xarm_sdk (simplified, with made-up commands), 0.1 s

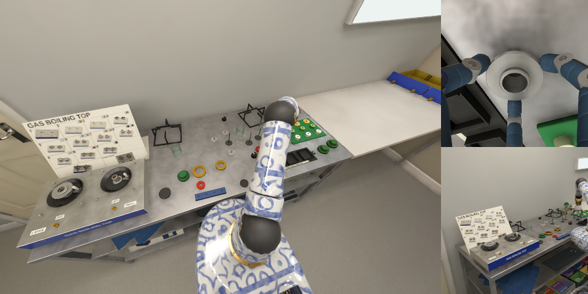R 472 -393 889, 0 0 -100, 61 -79 0, 59, tips 0 -37 147, 32 19 147, -33 19 147. Base. Camera 13 128 1595, 61 -19 -77, -31 -95 0
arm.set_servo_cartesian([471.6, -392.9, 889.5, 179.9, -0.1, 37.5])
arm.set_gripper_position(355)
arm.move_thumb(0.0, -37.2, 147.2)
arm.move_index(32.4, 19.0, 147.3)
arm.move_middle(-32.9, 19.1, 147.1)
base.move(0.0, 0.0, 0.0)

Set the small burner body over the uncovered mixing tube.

arm.set_servo_cartesian([471.6, -393.1, 889.3, 179.9, -0.1, 37.5])
arm.set_gripper_position(254)
arm.move_thumb(0.0, -26.4, 143.9)
arm.move_index(18.2, 10.3, 142.5)
arm.move_middle(-19.1, 10.5, 142.8)
